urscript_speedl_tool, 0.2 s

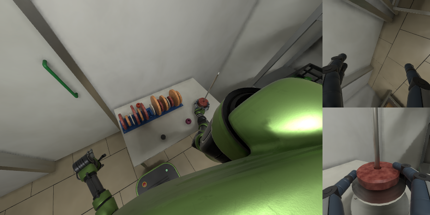R 403 839 629, 44 -1 90, 90 -3 -44, 84, tips 0 -50 145, 12 45 147, -12 56 146. L -487 879 137, -45 78 44, 54 63 -56, 126, tips 0 75 145, 12 -74 147, -12 -74 147. Base. Head -29 56. Camera 922, 0 83 56, 100 0 0

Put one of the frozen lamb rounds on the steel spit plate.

speedl(in_tool([0.002, -0.004, -0.102, 0.03, 0.02, -0.03]), a=5) # right
rq_move(119) # right
set_thumb([0.000, -0.087, 0.001]) # right
set_index([0.000, 0.008, 0.000]) # right
set_middle([0.000, 0.110, 0.005]) # right
speedl(in_tool([0.002, 0.000, 0.000, 0.00, 0.00, 0.00]), a=5) # left
rq_move(0) # left
set_thumb([0.000, 0.000, 0.000]) # left
set_index([0.000, 0.000, 0.000]) # left
set_middle([0.000, 0.000, 0.000]) # left
set_base([0.000, 0.000, 0.00])
set_head([0.00, 0.00])
